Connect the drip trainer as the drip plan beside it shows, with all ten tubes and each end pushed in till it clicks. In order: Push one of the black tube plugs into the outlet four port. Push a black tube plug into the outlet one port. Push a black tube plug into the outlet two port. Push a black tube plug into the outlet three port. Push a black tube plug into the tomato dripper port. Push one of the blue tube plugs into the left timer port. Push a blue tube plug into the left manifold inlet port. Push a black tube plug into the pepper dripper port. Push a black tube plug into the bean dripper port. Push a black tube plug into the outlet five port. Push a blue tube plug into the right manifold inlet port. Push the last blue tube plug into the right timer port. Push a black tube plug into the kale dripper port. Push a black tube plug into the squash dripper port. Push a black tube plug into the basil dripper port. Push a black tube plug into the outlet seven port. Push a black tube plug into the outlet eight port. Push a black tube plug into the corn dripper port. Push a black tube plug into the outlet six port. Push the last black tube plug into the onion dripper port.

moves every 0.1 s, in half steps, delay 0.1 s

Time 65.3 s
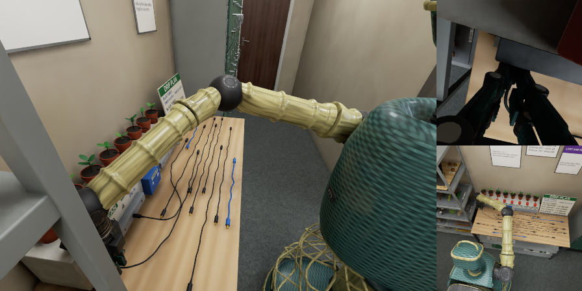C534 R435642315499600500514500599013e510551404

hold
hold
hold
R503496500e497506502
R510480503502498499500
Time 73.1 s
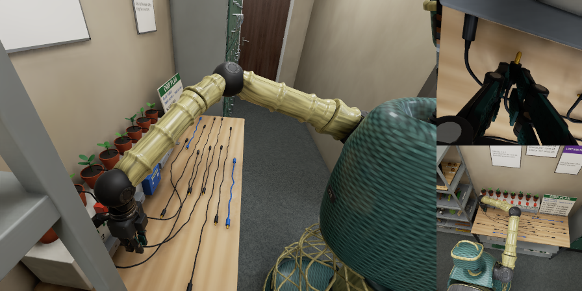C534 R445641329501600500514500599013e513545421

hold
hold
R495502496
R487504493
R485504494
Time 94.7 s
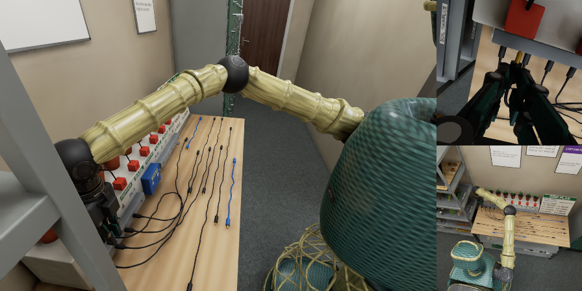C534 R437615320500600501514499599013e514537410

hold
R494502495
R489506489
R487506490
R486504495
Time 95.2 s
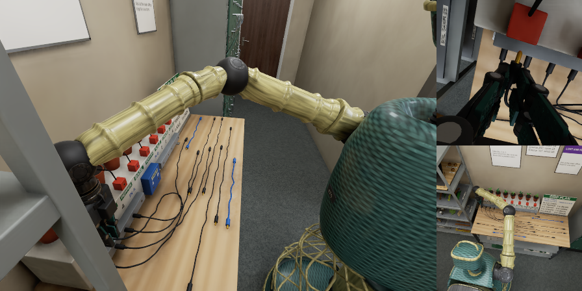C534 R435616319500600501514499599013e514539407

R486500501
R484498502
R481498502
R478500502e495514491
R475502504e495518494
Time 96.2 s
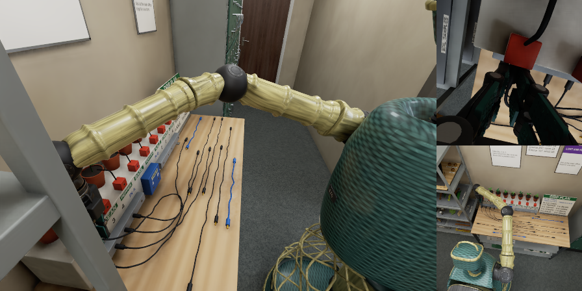C534 R429615319501600500513500599013e512542404

R506502501
hold
hold
R504500502502500499515
hold
hold
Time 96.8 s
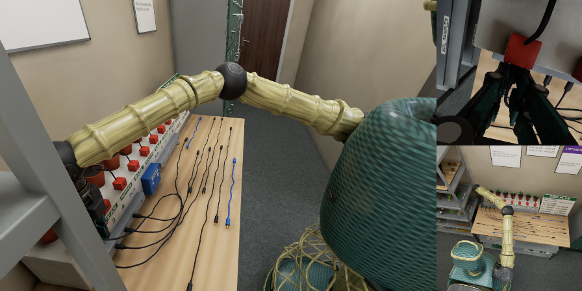C534 R429616319499600500513500599013e513541405

hold
hold
hold
hold
hold
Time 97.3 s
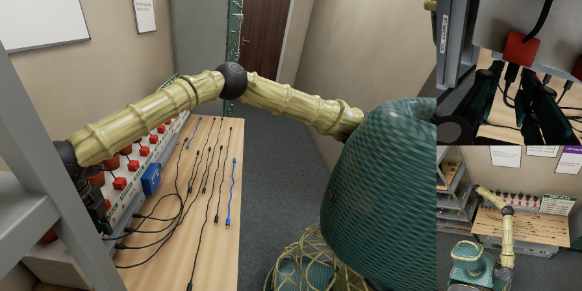C534 R430615319500600501513499599028e513541405

R506490498
R514472499
R535468509500488500504
R562478525500472500500e513470566
R583500542499462498506e514478590
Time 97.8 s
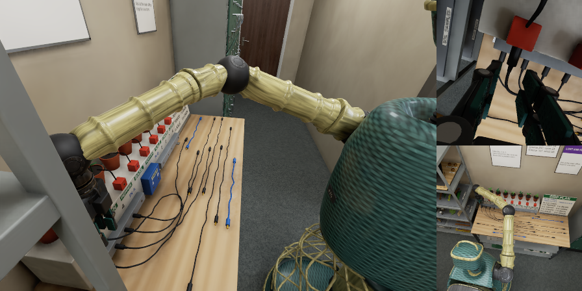C534 R435611320499600501507499600032e514537407

R594524549499454498500e516486599
R598538551500448500504e516496596
R598542551500446497500e517502591
R598542551500448497505e518506585
R596542552500448497500e519510584
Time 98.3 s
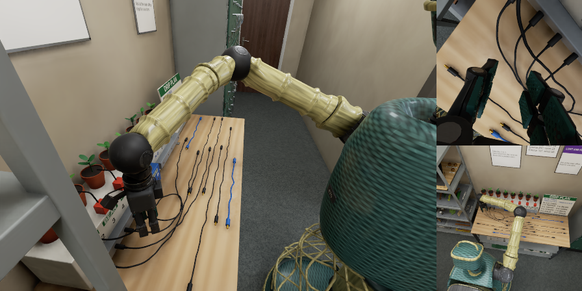C534 R463620334499600500458499591047e520534437

R599542552500446497505e520514581
R599540552500446497500e522514577
R598540551500448497504e522516571
R598542551500448497500e523518568
R598542551502448499505e523520566
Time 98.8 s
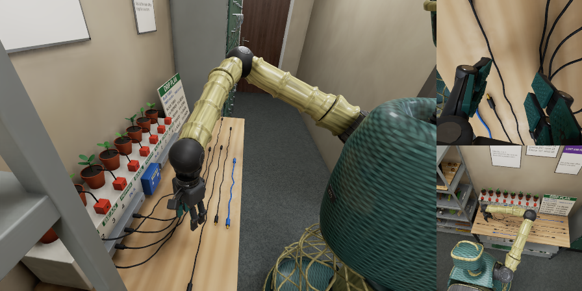C534 R490631348499600500420499560056e526537457

R598542551502448499500e523520563
R592540547500450497504e523522558
R582536543500456497500
R564528534500466497500
R544518524502476499500
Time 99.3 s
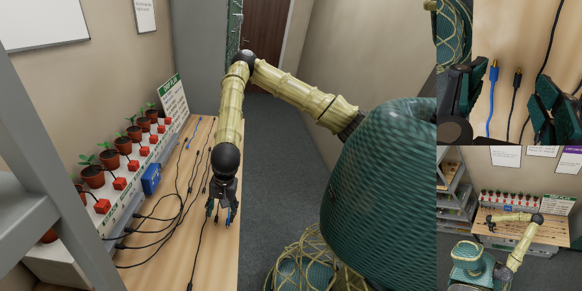C534 R513641360499600500402499522065e533542471

R525510513500486500500
R511504504499494498500
hold
hold
R499500498
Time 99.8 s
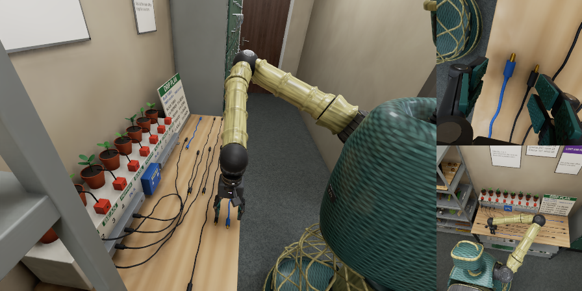C534 R516642362500600500401500515065e534542473

hold
R499500498
R498500497e497508500
hold
hold
hold
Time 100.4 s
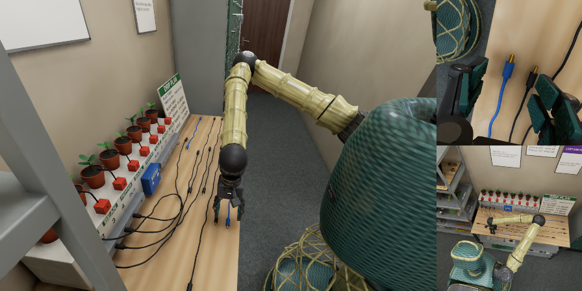C534 R516642361500600500401500515065e533543473

R502514506501500502460
R504530512501498502500
R505538514
R504538512e497526510
R503532508
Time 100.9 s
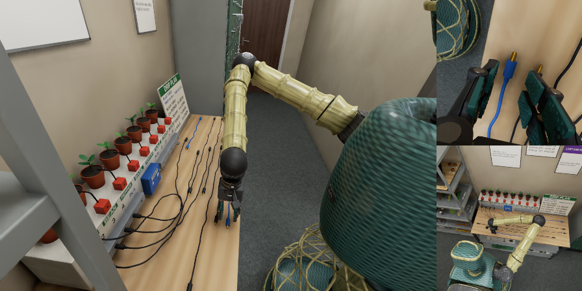C534 R516648363499600500401499514027e533545474

R502526503500498500500
R500520500
R500518500
R500510500
hold
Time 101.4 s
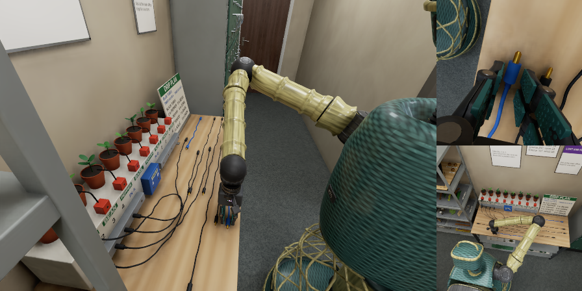C534 R517655365500600500401500513025e532550474

hold
R502500499500500500475
hold
hold
hold
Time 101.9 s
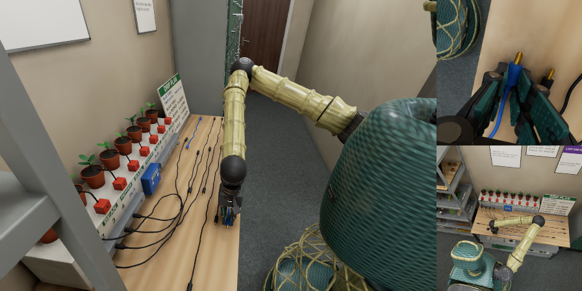C534 R517655365500600500401500513015e532550474

hold
hold
R500476500e506492505
R496452501500504500500e513476510
R485428507500514500500e522462516
R469420516500526500500e530458519
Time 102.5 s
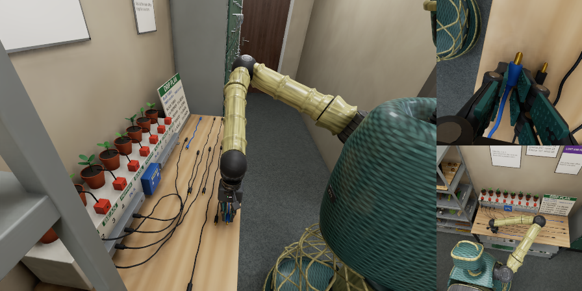C534 R515646365499600500402499518014e535545476

R448442528500544500500e528470524
R433472534500558500500e519486518
R427490536502562499500e511496514
R425494538500564500500e510496510
R428494538500564500500e509494508
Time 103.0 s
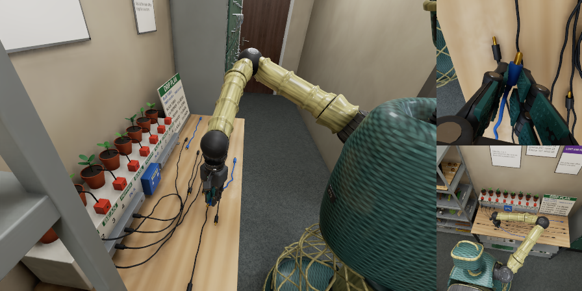C534 R498637375500600500423500564014e540541481

R428494538501562502500e505498506
R428494538501562502500e504498505
R425494538501564502500e502494499
R427494539501564502500e500494497
R428494538501562502500e498498497
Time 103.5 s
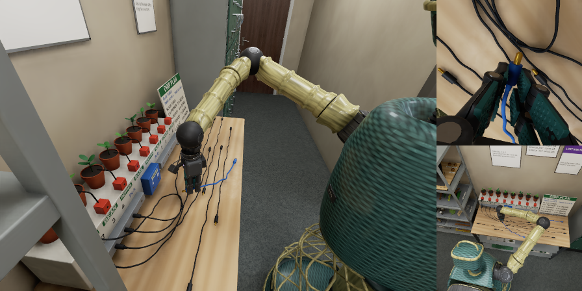C534 R478636386500600500474500596014e541540481

R426502535498558501500e492506493
R423516532498552501500e486508485
R431532526501536502500e478520482
R443542514501518502500
R459542506
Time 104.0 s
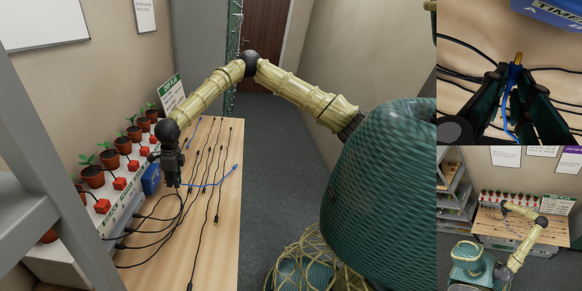C534 R460642394500600500513500599014e536544478

R474532502
R488516501
R497504500
hold
R502500499
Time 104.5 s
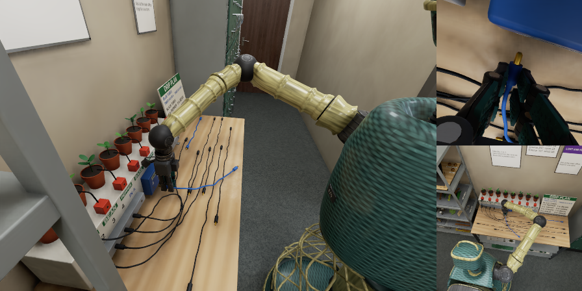C534 R456646394500600500513500599014e534547476

hold
hold
hold
hold
hold
R494502495501500502500
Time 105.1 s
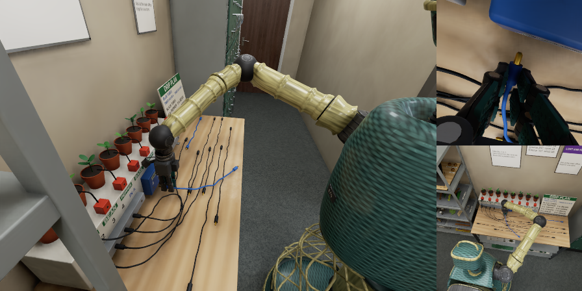C534 R456646394500600500513500599014e534547476

R485504491501500504500
R482504494501500504500
R485500497501500504500e495508496
R486500498e496508498
R486500501
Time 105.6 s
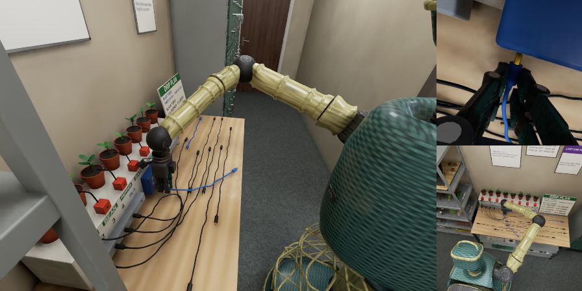C534 R452647393497600501513500599014e532548474

R481500502
R480500503
R477498503
R477498503
R478498502
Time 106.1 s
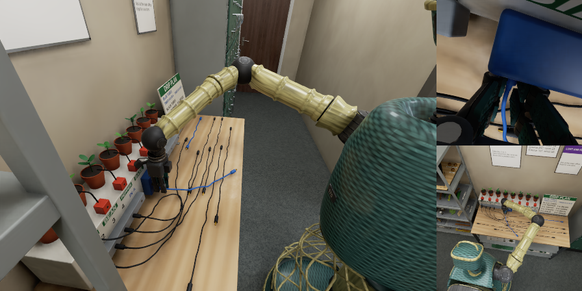C534 R448647394498600501513500599014e531549472

R488498501
R497498500
R504498499e506498508
R506498498
R506498498
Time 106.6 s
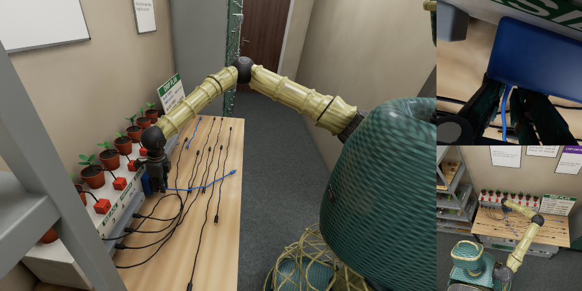C534 R448647394497600501513500599014e531548472

hold
hold
hold
R506498498500500500514
hold
hold
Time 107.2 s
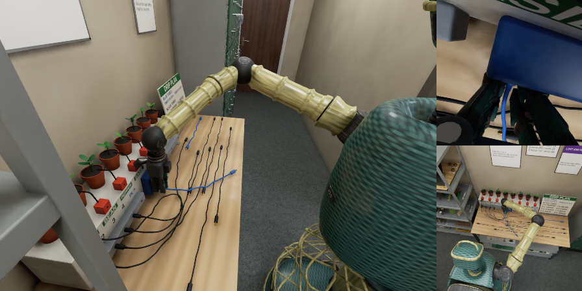C534 R448647393496600501513500599019e531548472

hold
R500498500
R503482500500500497500
R510460500500502497500
R525442503499512496500e519472515
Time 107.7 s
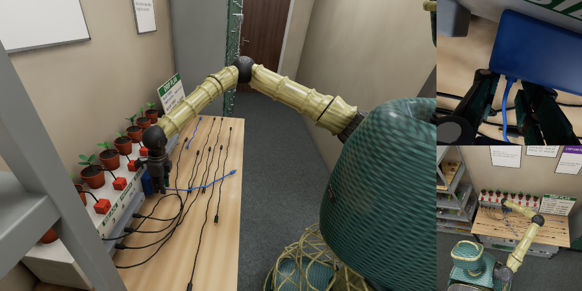C534 R449645394497600501513499599029e532547473

R543434510499526496506e532464528
R557456521500542497500e540462535
R566486530499554498506e543470540
R569506533499562498500e543478542
R570510534499564498504e545478541
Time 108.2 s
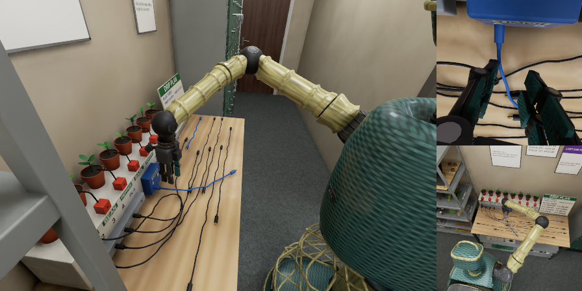C534 R463634398499600500547500588038e543537482

R570510534499562498500e545478538
R570508532500562500504e545482538
R569508533502564499500e544484537
R570508534500564497504
R569508533499562498500
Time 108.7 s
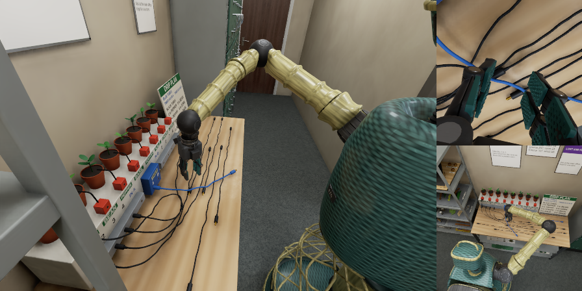C534 R482637408499600501589501546049e556532493

R569508533499562498504e550486535
R569508533500562497500e548494536
R570510534502562499503e550492535
R569508533500562500500e553490532
R567508531500562500504e553492532
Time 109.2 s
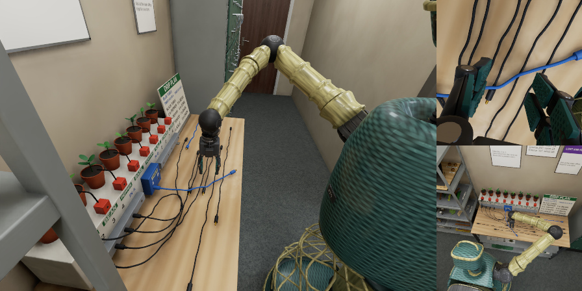C534 R499639416499600500600501494058e567529500

R551506524500548497500
R531504514500528497500
R518504504500516497500e505448474
R515502503500514500500e499386427
R518500504500514500500e498366403
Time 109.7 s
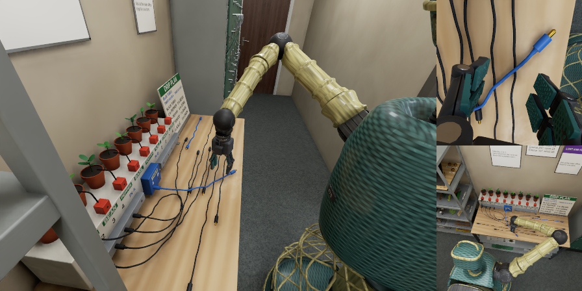C534 R511641421500600500591500458062e576524503

R519498508502516499500e499378397
R517500512502516499500e499402404
R517500512500516500503e501422413
R524502512500522500500e498420400
R534502514502532499500e497416378
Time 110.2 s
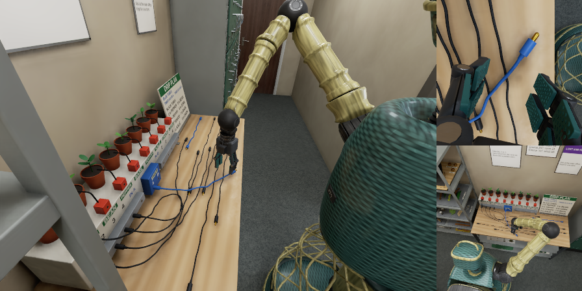C534 R516641424500600500582500443065e576490472

R536502517502534499500e498428383
R529502515501528502500e499452414
R521502514501520502500e500472444
Re499488473
hold
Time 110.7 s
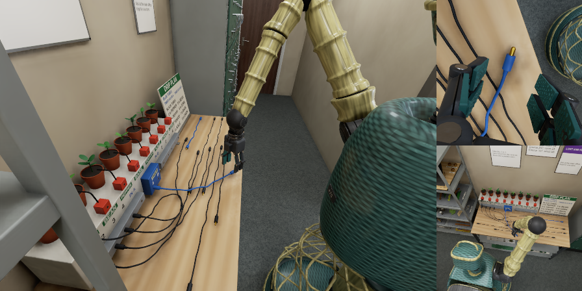C534 R524642428499600500566501424065e575478452

hold
R500500500500502500500
hold
hold
R497514500500500500460e480504480
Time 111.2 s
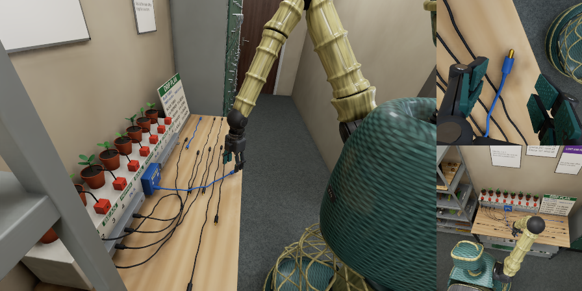C534 R524642428499600500565501424065e575478452

R494530499500500500460e459508461
R490538497502500499461e449512451
R490538497e450516452
R494532499500500500500e461514462
R498524501e471512472
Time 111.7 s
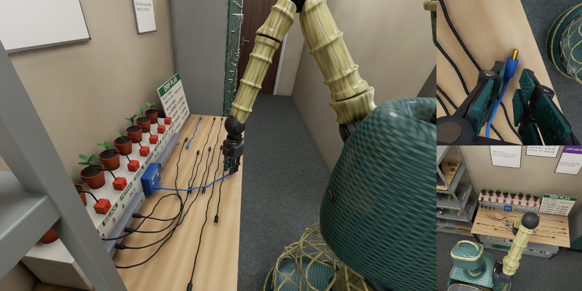C534 R522651428500600501565501424023e563481441

R500520500e477510477
R500516500e480508480
R500510500e489504489
Re496502495
hold
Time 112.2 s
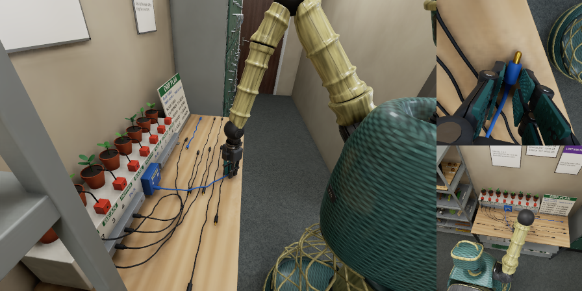C534 R522655428500600501565501424022e560483437

hold
R500502500499500498478
hold
R500504500
hold
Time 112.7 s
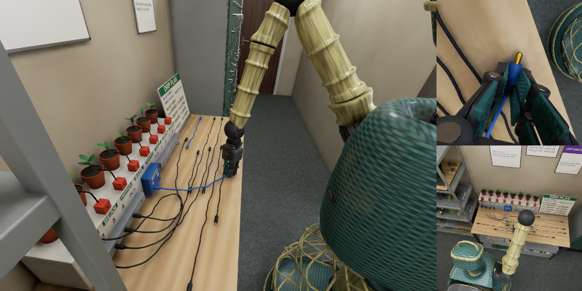C534 R522655428500600500565500424015e560483438

hold
hold
R500480500e515484491
R498456497500498500500e536468487
R489426489503488500500e557454486
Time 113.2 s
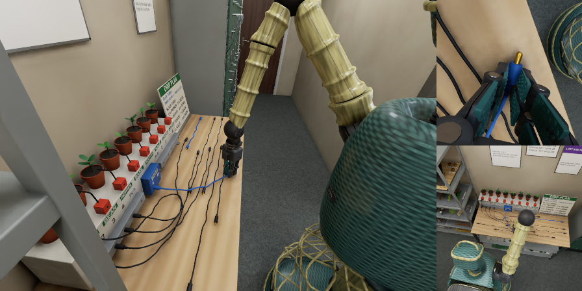C534 R522652428500600500565500424015e563479437

R477416477500476500500e561454483
R461438462499458498500e535476496
R446468451499444498500e500504513
R441488447500438500500e479520522
R440494445500436500500e472526526
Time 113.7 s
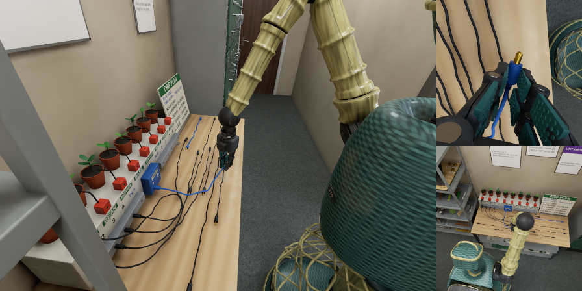C534 R512637419500600501587500452015e569475436

R441494444498436501500e470530526
R441494444498438501500e467532526
R443494446498438501500e464534525
R443494446500438500500e463538524
R443494446500438500500
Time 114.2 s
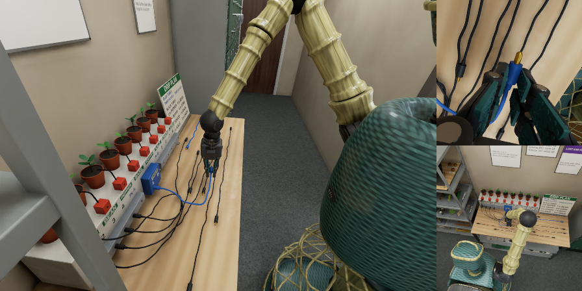C534 R498635406500600501600500504015e562482441

R441494444498436501500
R441494444498436501500
R443494446498438501500e455546514
R443494446498438501500e455550514
R441494447498438501500e456550506
